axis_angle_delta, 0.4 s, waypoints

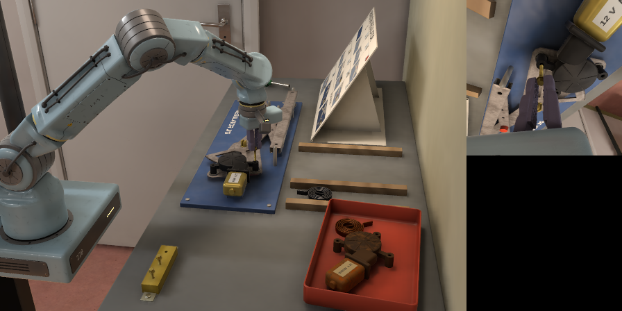R 535 277 88, 0 -1 -100, -76 -65 0, 8. Base. Camera 768 -1007 727, -19 87 -46, 98 20 -4

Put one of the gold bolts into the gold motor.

position: 0.0 0.0 -0.7; gripper: 0.0
base: 0.0 0.0 0.0
